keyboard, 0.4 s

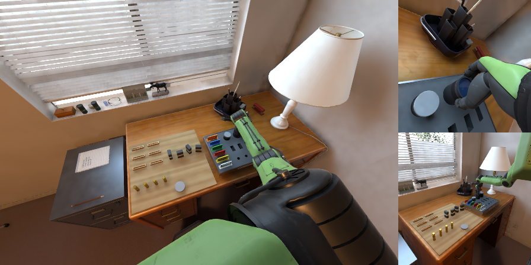R 257 710 583, 11 99 -6, 45 1 89, 49, tips 15 15 125, 24 79 126, 7 79 126, -10 43 56. Base. Head -28 52. Camera 812, 0 79 62, 100 0 0

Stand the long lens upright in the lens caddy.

> f6 q1 x15 thumb -2 0 -1 ring 0 1 -1
